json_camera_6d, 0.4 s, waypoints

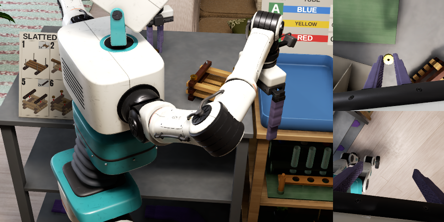R 221 19 1378, 0 80 60, 45 54 -71, 128. L -43 -232 2101, 0 80 60, 93 -22 30, 24. Base. Camera 2033, 0 -80 -60
{"right": {"position": [0.221, 0.019, 1.378], "rotation": [0.894, -0.270, 0.357, 0.447, 0.540, -0.713], "gripper": 0.128}, "left": {"position": [-0.043, -0.232, 2.101], "rotation": [-0.374, -0.556, 0.742, 0.927, -0.222, 0.302], "gripper": 0.024}, "base": [0.000, 0.000, 0.000]}

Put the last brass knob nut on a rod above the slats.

{"right": {"position": [0.221, 0.019, 1.378], "rotation": [0.895, -0.269, 0.357, 0.447, 0.540, -0.713], "gripper": 0.128}, "left": {"position": [0.059, -0.226, 2.093], "rotation": [-0.726, -0.415, 0.548, 0.687, -0.439, 0.578], "gripper": 0.000}, "base": [0.000, 0.000, 0.000]}
